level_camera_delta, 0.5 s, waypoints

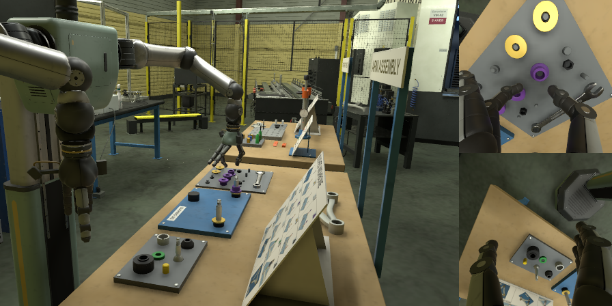R -316 350 752, -1 100 0, -45 -1 89, 126, tips 0 -75 145, 23 74 147, 0 74 147, -23 74 147. L 23 438 1568, -1 100 0, 85 1 53, 41, tips 0 30 145, 23 -100 132, 0 -29 147, -23 -102 129. Base. Camera 499, 1 24 97, 100 -3 0

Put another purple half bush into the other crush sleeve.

R500500499i500500500m500500500r500500500 L500518514500500499501t500500500i500496496m500500500r500500500 B500500500
